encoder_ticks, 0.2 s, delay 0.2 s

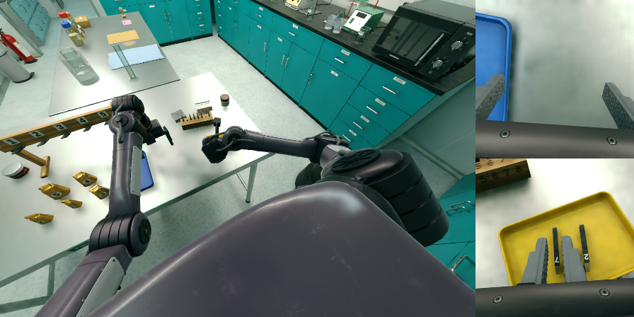R joints 28 44 -49 113 -40 -87 120, 533 -226 34, 64 -39 -67, -51 -86 0, 15. L joints 45 -15 -15 57 1 -104 20, 626 17 53, 0 1 -100, 1 -100 -1, 110. Torso joints 703. Camera 115 -41 580, 45 -30 -84, -56 -83 0
2372,2549,1485,3329,1593,1058,3415,15,2566,1880,1874,2696,2060,865,2280,110,703

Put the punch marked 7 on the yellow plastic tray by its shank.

2230,2406,1750,3427,1518,932,3252,34,2567,1878,1883,2694,2058,863,2274,110,703
